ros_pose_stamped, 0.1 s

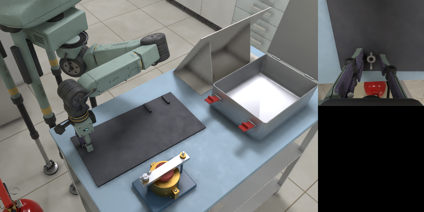R 487 -253 29, 0 0 -100, 91 -41 -1, 33. Base. Camera 1025 -643 862, -36 59 -72, 85 53 1
pose: {position: {x: 0.4873, y: -0.2528, z: 0.0289}, orientation: {x: -0.841, y: -0.541, z: 0.000, w: 0.003}}
gripper: {position: 0.0330}
base: {forward: 0.0000, left: 0.0000, turn_left: 0.000}

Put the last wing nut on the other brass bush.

pose: {position: {x: 0.4873, y: -0.2528, z: 0.0252}, orientation: {x: -0.841, y: -0.542, z: 0.001, w: 0.002}}
